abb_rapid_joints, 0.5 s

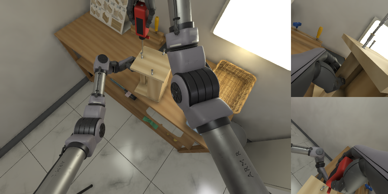R joints 83 -18 50 31 -108 -31, 653 17 1246, -9 5 -99, 40 92 1, 35, tips 15 20 124, 23 71 125, 5 71 125, -13 71 121, -35 82 110. L joints 44 -2 54 66 -72 1, 661 19 954, -29 -87 -41, -95 32 -1, 8, tips 15 -36 124, 22 -60 125, 5 -60 125, -12 -60 121, -30 -56 110. Torso joints 463. Base. Head 0 66. Camera 220 0 1553, 41 0 -91, 0 -100 0
T_ROB_R: MoveAbsJ [82.6,-17.7,50.4,30.6,-107.8,-31.4], vmax, fine, tool0;
T_ROB_R: g_MoveTo 35.4;
T_ROB_R: Set_thumb [14.9,20.5,124.3];
T_ROB_R: Set_index [22.6,70.7,125.5];
T_ROB_R: Set_middle [5.0,71.1,125.2];
T_ROB_R: Set_ring [-12.9,71.0,121.2];
T_ROB_R: Set_little [-35.3,81.7,110.0];
T_ROB_L: MoveAbsJ [44.4,-2.1,54.1,65.6,-72.4,0.5], vmax, fine, tool0;
T_ROB_L: g_MoveTo 8.4;
T_ROB_L: Set_thumb [14.6,-36.3,123.6];
T_ROB_L: Set_index [21.6,-59.7,124.7];
T_ROB_L: Set_middle [5.0,-59.7,125.1];
T_ROB_L: Set_ring [-11.9,-59.7,121.4];
T_ROB_L: Set_little [-29.9,-55.9,109.7];
Set_torso [462.9];
Set_base [0.0,0.0,0.0];
Set_head [0.0,65.9];

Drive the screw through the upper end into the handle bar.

T_ROB_R: MoveAbsJ [81.3,-17.8,51.5,30.2,-107.8,-31.7], vmax, fine, tool0;
T_ROB_R: g_MoveTo 20.6;
T_ROB_R: Set_thumb [20.3,67.5,103.3];
T_ROB_R: Set_index [20.6,43.8,116.3];
T_ROB_R: Set_middle [5.0,55.5,119.4];
T_ROB_R: Set_ring [-12.9,64.4,119.7];
T_ROB_R: Set_little [-35.5,81.7,109.9];
T_ROB_L: MoveAbsJ [44.4,-2.2,54.0,65.5,-72.4,0.6], vmax, fine, tool0;
T_ROB_L: g_MoveTo 0.0;
T_ROB_L: Set_thumb [22.4,-78.3,97.6];
T_ROB_L: Set_index [19.6,-35.7,112.7];
T_ROB_L: Set_middle [5.0,-43.3,116.7];
T_ROB_L: Set_ring [-11.9,-53.6,119.4];
T_ROB_L: Set_little [-30.3,-56.6,109.7];
Set_base [0.2,0.1,0.0];
